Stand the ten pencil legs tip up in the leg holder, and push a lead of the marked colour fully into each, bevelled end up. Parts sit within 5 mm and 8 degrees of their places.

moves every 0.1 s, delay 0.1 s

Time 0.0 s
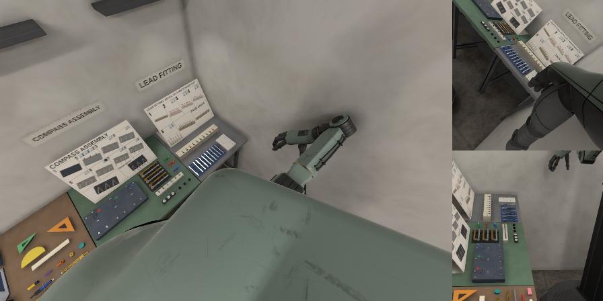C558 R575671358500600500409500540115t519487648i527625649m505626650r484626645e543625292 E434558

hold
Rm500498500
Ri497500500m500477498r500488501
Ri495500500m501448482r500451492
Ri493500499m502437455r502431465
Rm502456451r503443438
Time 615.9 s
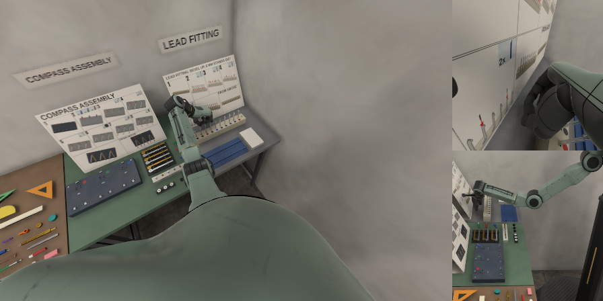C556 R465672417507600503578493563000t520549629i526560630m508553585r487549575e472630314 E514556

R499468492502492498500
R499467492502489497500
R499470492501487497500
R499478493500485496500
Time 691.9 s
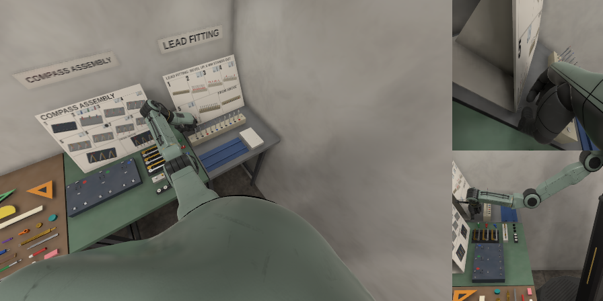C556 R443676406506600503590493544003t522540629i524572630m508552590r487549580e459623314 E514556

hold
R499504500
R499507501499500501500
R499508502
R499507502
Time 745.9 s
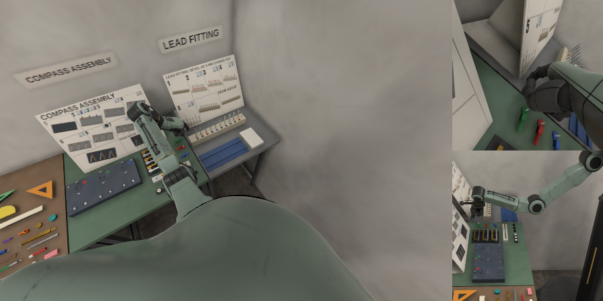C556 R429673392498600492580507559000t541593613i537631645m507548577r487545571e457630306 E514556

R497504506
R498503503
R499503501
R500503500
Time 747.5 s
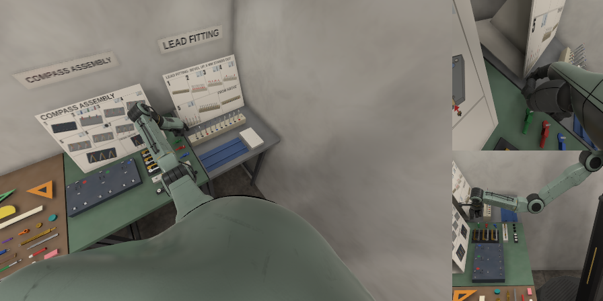C556 R428675393498600492580507559000t541593613i537632645m507548577r487545571e456629307 E514556

R499502501i500499500
R500503500
R500503500
R501502499
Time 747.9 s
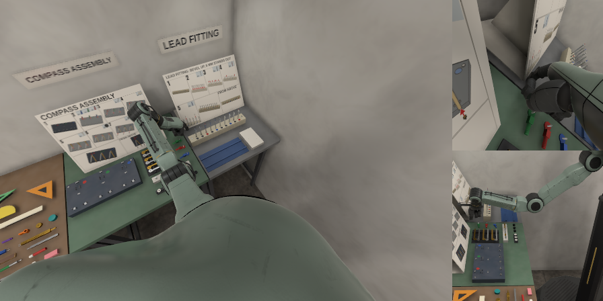C556 R428675394498600492581507559000t541593613i537632645m507548577r487545571e456628308 E514556

R501502498
R501502498
R501501498
R502501498
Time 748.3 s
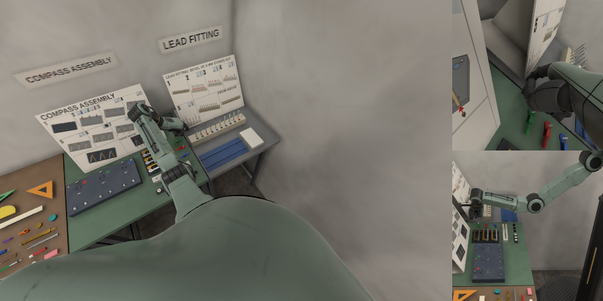C556 R428675394498600492580506559000t541593613i537632645m507548577r487545571e456628307 E514556

R502501498
R501501498
R501501499
R501500499i500500501
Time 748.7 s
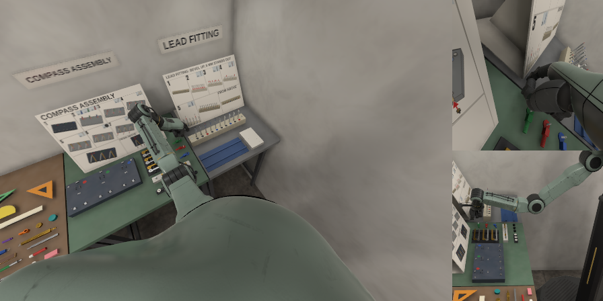C556 R428676393498600492580506559000t541593613i537632645m507548577r487545571e457629306 E514556

R501500498
R501498499
R501497499
R501495499
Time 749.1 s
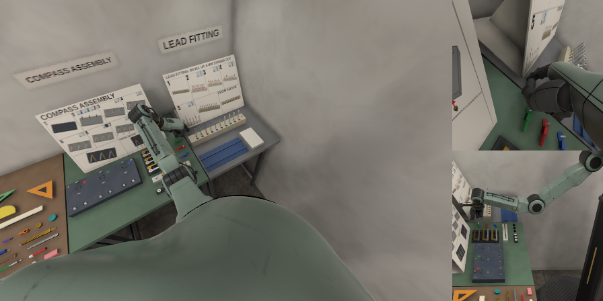C556 R429675392498600492580507559000t541593613i537632646m507548577r487545571e457630306 E514556

R501494498i500500499
R502494497
R502495497
R501497498
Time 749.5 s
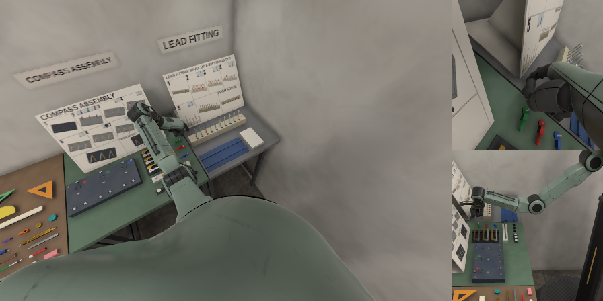C556 R429673391498600492580507559000t541593613i537632645m507548577r487545571e457630305 E514556

hold
R500500500
hold
R501498500
R502493501
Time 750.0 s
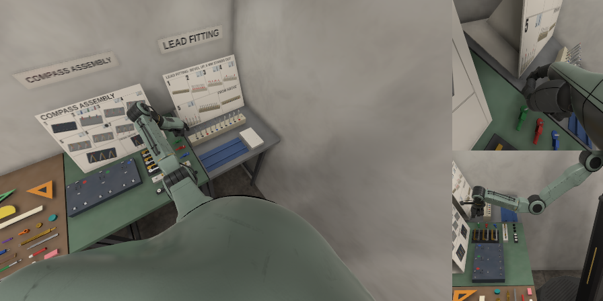C556 R430672391498600492580507559000t541593613i537632645m507548577r487545571e458631305 E514556

R503488502501501500500
R507486507503505499500
R511487511506509498500
R511492512506509498500
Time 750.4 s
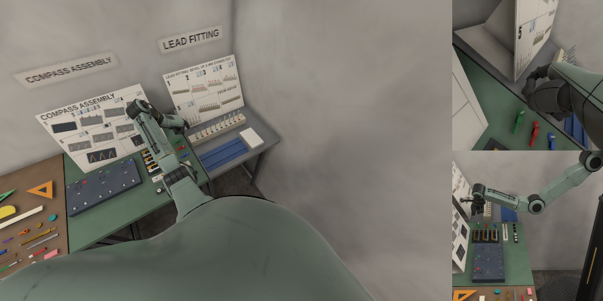C556 R431668392498600494582505556000t541593613i537632645m507548577r487545571e457630306 E514556

R510498511506509499500
R509500510506508499500
R509500509506508498500
R508500508505507498500
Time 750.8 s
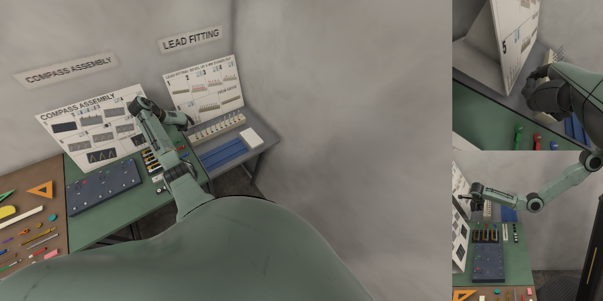C556 R436666398500600503589499545000t541593613i537632645m507548577r487545571e458628308 E514556

R506500506504506499500
R503500504
R502500501501501500500
hold
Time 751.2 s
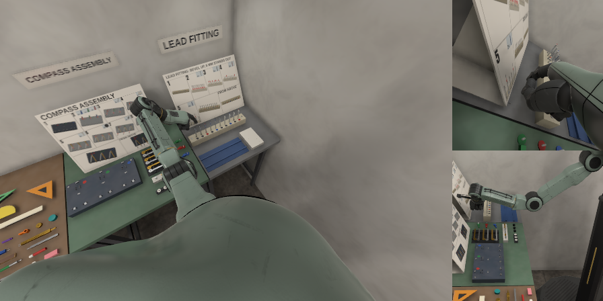C556 R439666401502600509593495537000t541593613i537632645m507548577r487545571e457626310 E514556

R500500500
hold
hold
Rt500492509i497499501m500500501
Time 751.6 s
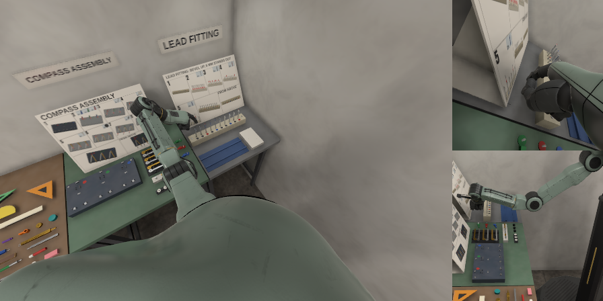C556 R439666401502600509593495537000t541593613i537632645m507548577r487545571e457627310 E514556

Rt496468528i491497502m500501504r500500501
Rt489425537i487495503m501501506r500501504
Rt485416525i490491504m501503509r500502507
Rt484432505i492495501m500503508r500503507
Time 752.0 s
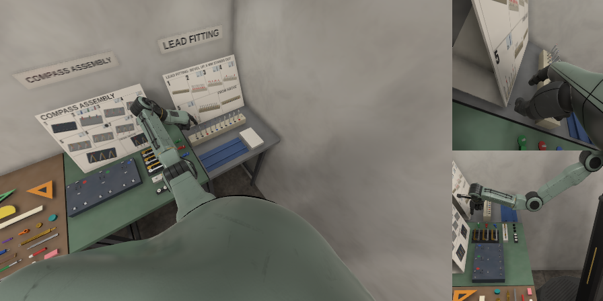C556 R439666401502600509593495537029t534540650i526629647m508549582r487546574e457627310 E514556

Rt488464495
Rt493483496
Rm500501501
hold
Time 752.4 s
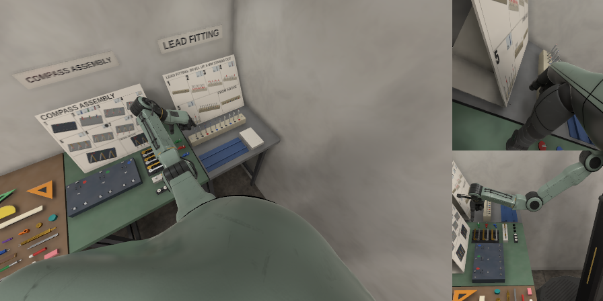C556 R439666401502600509593495537078t520489648i520620650m508552589r487548579e457627310 E514556

Rt500506501i499500500
Rt500510501i499496500
Rt500512501i500493500
Rt500511500i500491499
Rt500511500i500491500
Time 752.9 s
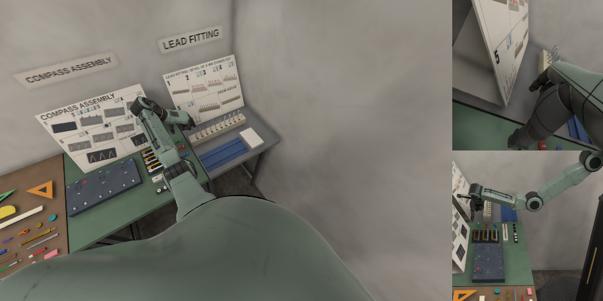C556 R439666401502600509593495537067t520497649i519614650m508553589r487549579e457627310 E514556

Rt500510500i500491500
Rt500509496i500490495
Rt501510488i501490489
Rt502510484i502491484
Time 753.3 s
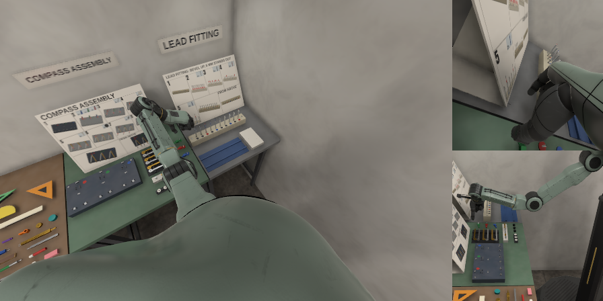C556 R439666401502600509593495537046t520511648i519601649m508553589r487549579e457627310 E514556

Ri502492486
Rt501506491i502491492
Rt500507495i501491497
Rt500509497i501490499
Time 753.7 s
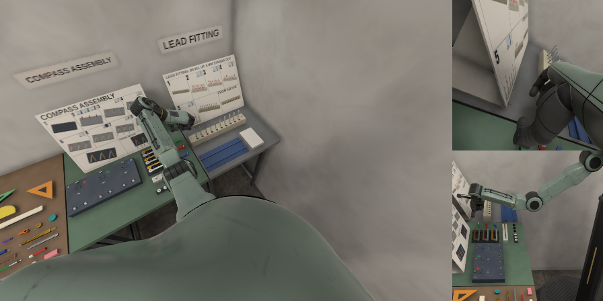C556 R439666401502600509593495537029t522522631i522588631m508553589r487549579e457627310 E514556

Rt500508499i500495500
Rt501506500i501495500
Rt501506500
Rt501498500i501497499
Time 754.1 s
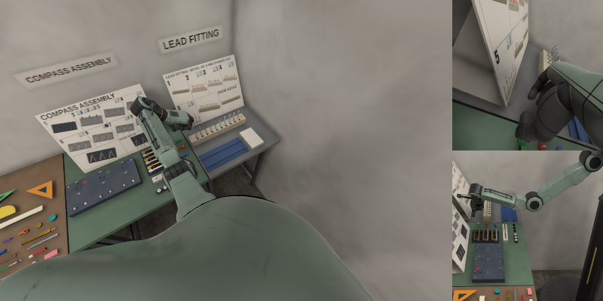C556 R439666401502600509593495537015t522532629i523579631m508552589r487549579e457627310 E514556

Rt501506497i502489496m500500497r500500497
Rt500499500i500499500m501500500r500500501
Rt499502501m500500501r500500501
hold
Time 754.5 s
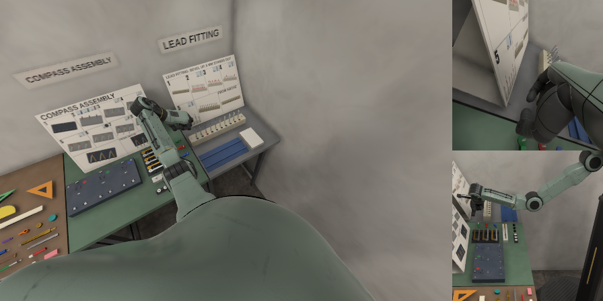C556 R439666401502600509593495537006t523536627i525571628m508552588r487548578e457627310 E514556

hold
Rt500501500
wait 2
R502504503t500502500i500499501
R505509506t500504500i500496501
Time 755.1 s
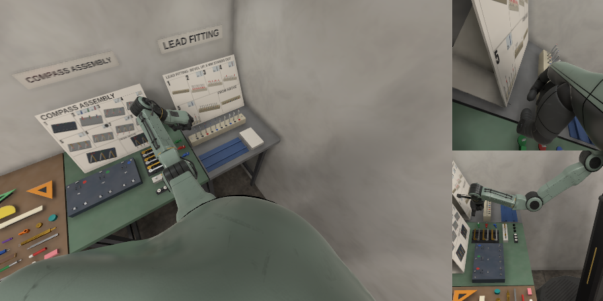C556 R439666401502600509593495537008t522536629i524576630m508553589r487549580e457627310 E514556

R508517509t500504500i500495500
R509522510i500494500
R506520508t500502500i501495500
R502514504t500503500i501495500
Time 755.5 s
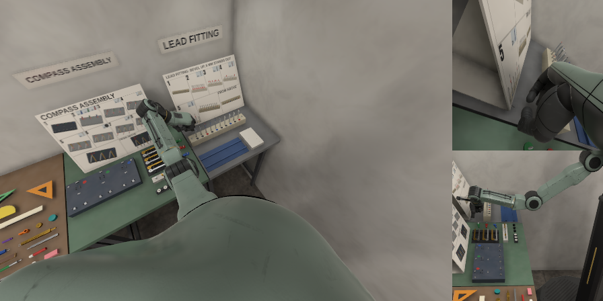C556 R442673404502600509593495537002t522540629i524571631m508553589r487549580e459626311 E514556

R501507501t500503500i501494500
R501502500t500504500i500495500
Rt500504500
Rt500505499
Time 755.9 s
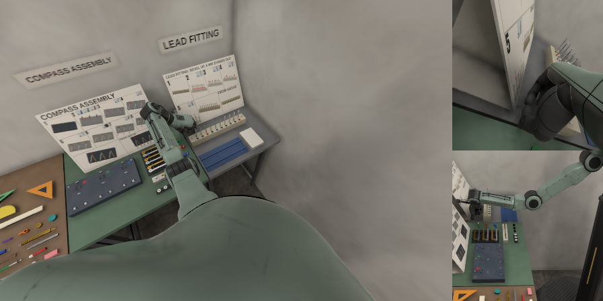C556 R442677406502600509593495537000t522544629i525564631m508553589r487549580e459626312 E514556

R500500500t500505499
R499503502t501502498i501497498
R499506505t501508495i502490494m500500497r500500498
R499507506t503516490i504483489m500500496r500500496
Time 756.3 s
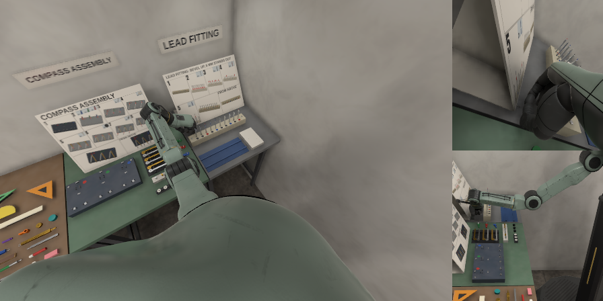C556 R442677406502600509593495537000t522548629i525563631m508552589r487549580e459625312 E514556

R498506504t504522486i505479485m500500496
R498504503m500500496r500500496
R499502502t504521487m500500496r500500497
R500502501t503520488i504482487m500500496r500500497
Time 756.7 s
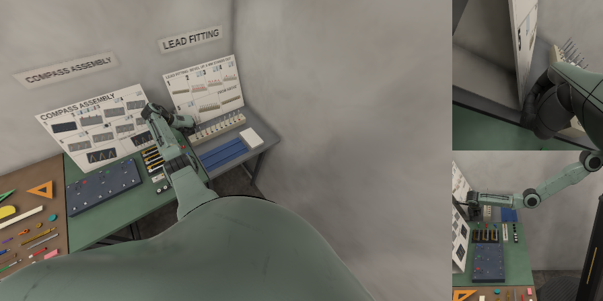C556 R441680408502600509593495537000t522549628i525561630m508553584r487549575e458623314 E514556

R500502500m500500496r500501497
Rm500500496r500501497
Rt504520488m500500497r500501497
Rm500501498
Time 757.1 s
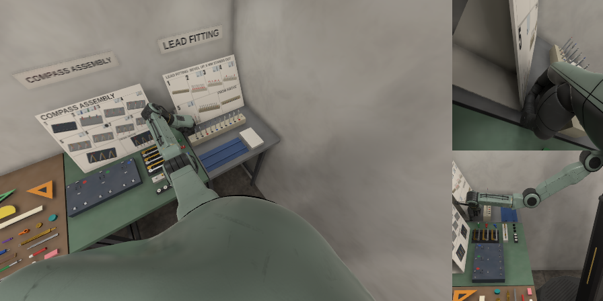C556 R441680408502600509593495537000t522549627i526561630m508553579r487549571e458622314 E514556

Rm500501498r500501498
Rm500501499r500502499
hold
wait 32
R500502501
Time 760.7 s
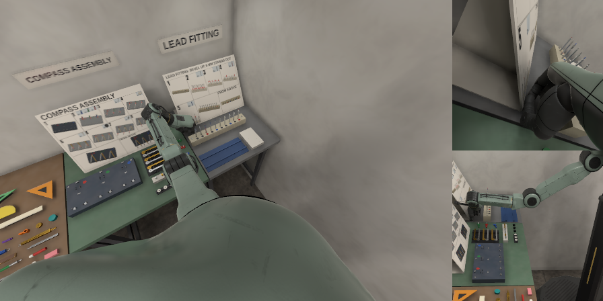C556 R441680408502600509593495537000t522549627i526561630m508554576r487552568e458622314 E514556

hold
R499502501
R499502502
hold
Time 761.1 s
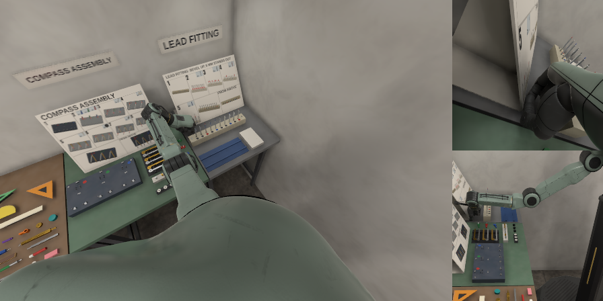C556 R441680409502600510593495537000t522549627i526561630m508554576r487552568e458622315 E514556

hold
hold
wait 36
R499502501
hold
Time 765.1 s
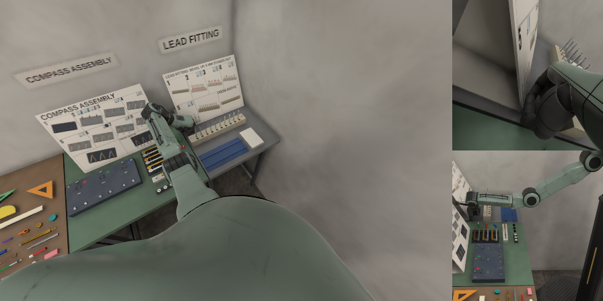C556 R441680409502600510593495537000t522549627i526561630m508554576r487552568e458621315 E514556

R499502502
hold
hold
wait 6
R501501500
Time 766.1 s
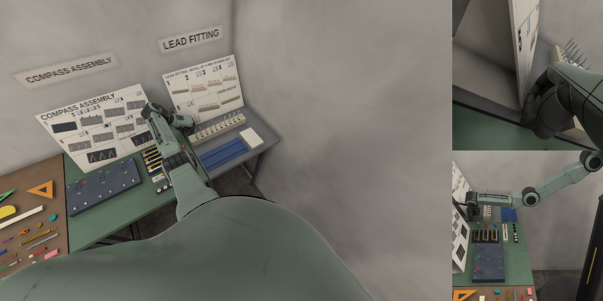C556 R441680410502600510593495537000t522549627i526561630m508554576r487552568e457620315 E514556

R501499499
R501497498
R502495497t504519488
R503493496t503513492i503488491m500500502r500499502
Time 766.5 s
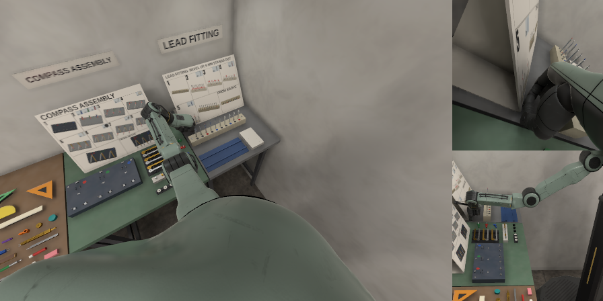C556 R441680409502600509593495537000t522549628i526561630m508554576r487552568e458621315 E514556

R503493494t501502498i500500497m500499504r500499506
R503494494t500493501i499509500m500499511r500496509
R503496494t500492502i499509501r500497508
Rm500500506r500499505
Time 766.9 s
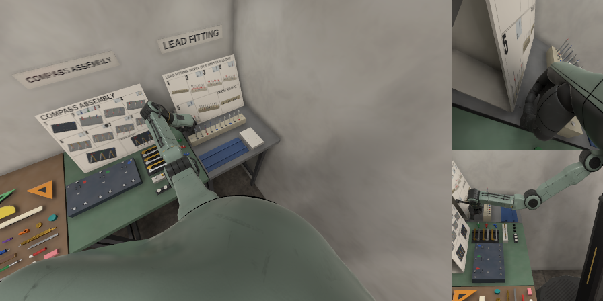C556 R442677406502600509593495537000t522546627i525567629m508552585r487548576e459625312 E514556

R500499499m500500503
R500499500
hold
R500501500
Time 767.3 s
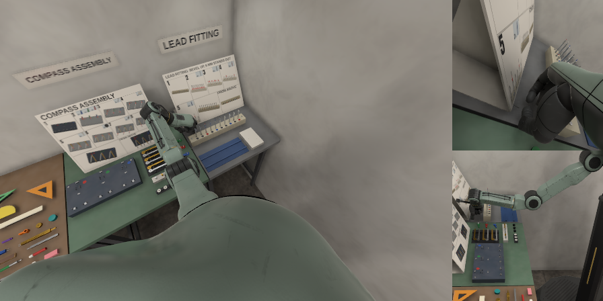C556 R443676406502600509593495537001t522541629i524571631m508553589r487548579e459626312 E514556

R499502503498503499500
R498503505495506498500
R497504506495505498500
R497505505
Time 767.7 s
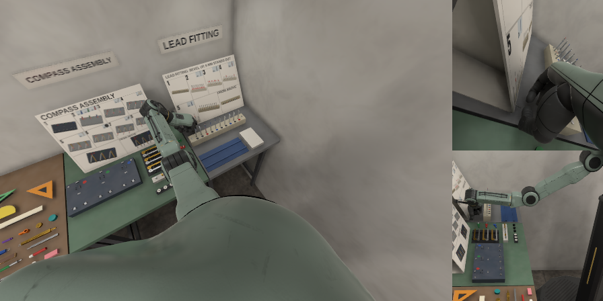C556 R442678407504600505595494532001t522541629i524571631m508553589r487548579e457620316 E514556

R498505504500501500500
R498504503
R498504503500500500500
R499504501
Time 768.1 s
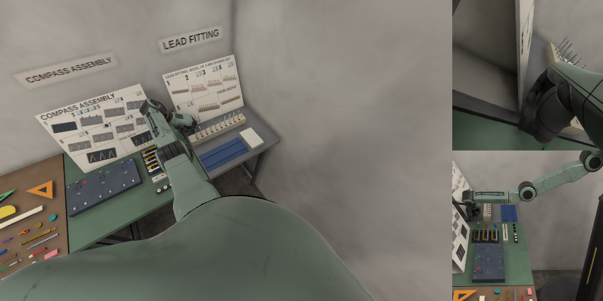C556 R441680409505600504595494530001t522541629i524571631m508553589r487548579e455612320 E514556

R500503501
R500503500
R500504500
R500505500
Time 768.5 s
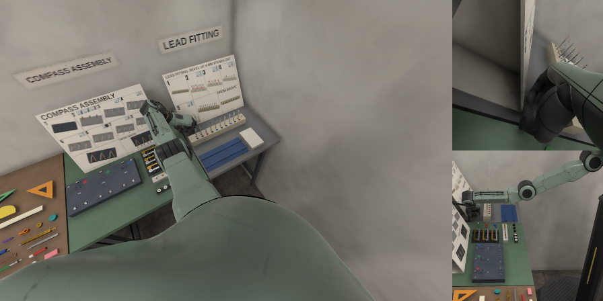C556 R441681409505600504595494531001t521542628i524571631m508553589r487548579e454610321 E514556

hold
Rt502499501
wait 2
Rt502499502i499500501
Rt501502501i500497500
Rt501504501i500496501
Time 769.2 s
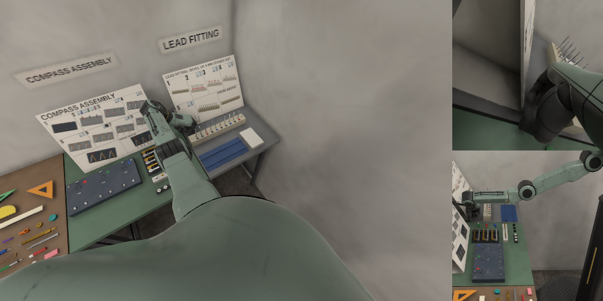C556 R441681409505600504595494531000t521542628i524571630m508553589r487548579e454610321 E514556

R501505500i501495501
Rt501503501i501496501
Rt500503500i500495500
hold
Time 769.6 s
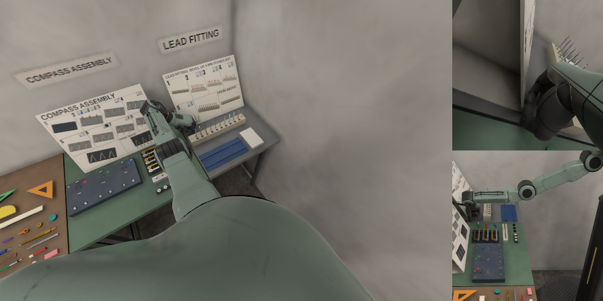C556 R441681410505600504595494531000t522546628i525565630m508553589r487548579e454610322 E514556

Rt500503500
Ri500499501
Rt501499501i500500501
Rt501501499i500498499m500500499r500500499
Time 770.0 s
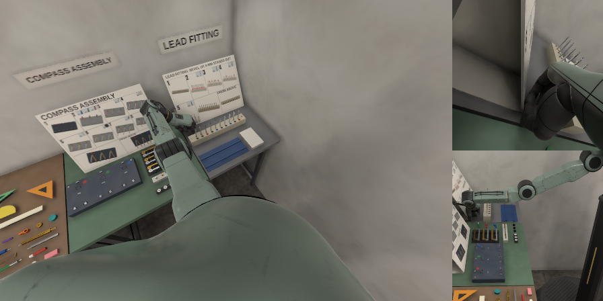C556 R441681410505600504595494530000t522548628i525564630m508553589r487548579e454610322 E514556

Rt501503498i501496498m500500496r500500497
Rt501506497i501494497r500500496
Rm500500496
Rm500500496r500500497
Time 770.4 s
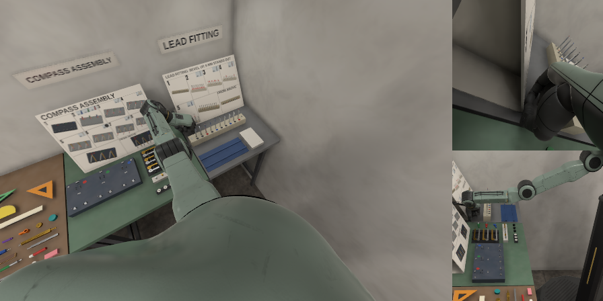C556 R441681409505600504595494530000t522547627i525563630m508553585r487549576e454610322 E514556

R501503498m500500496r500500497
R502503496
R503503495m500500496r500501497
R503503495
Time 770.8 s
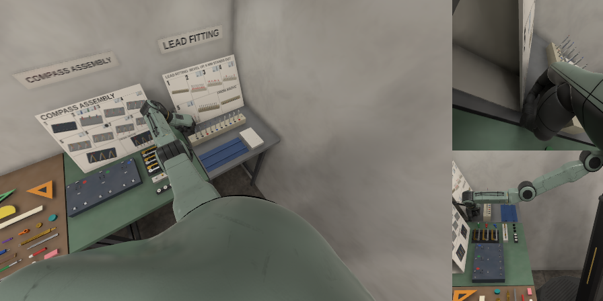C556 R441681409505600504595494530000t522548628i525563630m508553581r487549573e454612320 E514556

R503503495t501505498m500500497r500501497
R503503495m500501497r500501497
R503503495
hold
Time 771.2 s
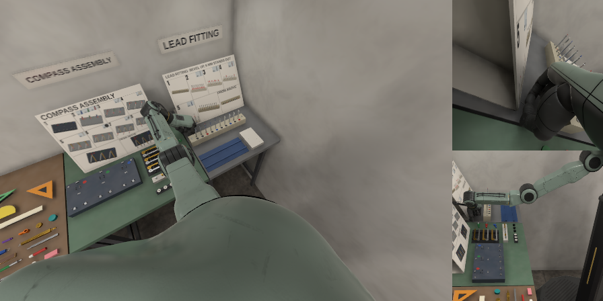C556 R442681407505600504595494530000t522547628i525563630m508553576r487550569e456615318 E514556

Rr500501499
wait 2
R501502499
R501501499t501504498i501496498
Rt500501499i500499499
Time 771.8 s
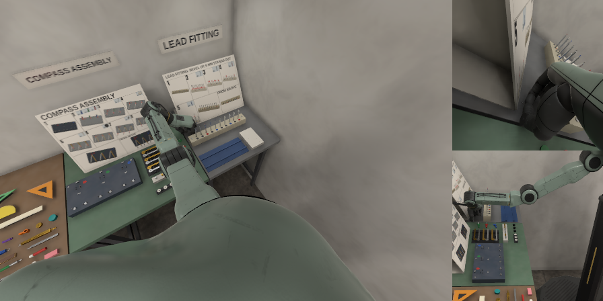C556 R442681407505600504595494531000t522547628i525563630m508554576r487551567e456617318 E514556

R500501500t500498500i500504500m500499505r500498504
Rt500494501i499508501m500499507r500497507
Rr500497508
Rm500500506r500500506
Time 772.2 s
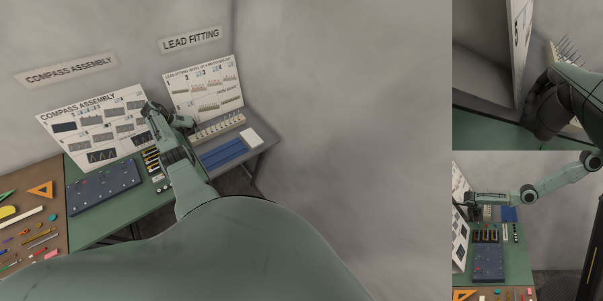C556 R442681407505600504595494530000t522546627i525566629m508553580r487549572e456616318 E514556

Rt500497501
R501500499i499502500
R501498498t499497502i499502501
R501496498t499497501
